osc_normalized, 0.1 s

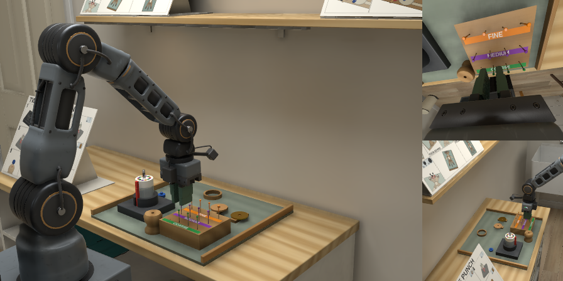R 409 -62 964, 1 0 -100, -9 -100 0, 16. Camera -500 -845 1464, 77 58 -28, 59 -80 -3

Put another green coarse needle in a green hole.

[0.000, 0.000, 0.000, 0.000, 0.000, 0.000, 0.66]
